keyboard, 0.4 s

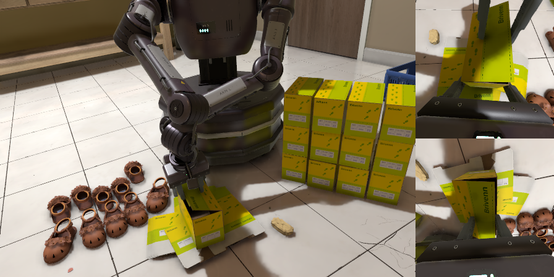R -96 527 670, 1 96 28, -93 11 -34, 46. L -111 582 754, 21 79 -58, -94 0 -34, 85. Camera 678, -4 48 88, 100 9 0

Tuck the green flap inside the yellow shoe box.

R> a3 f6 s1 l1 x1 L> x2
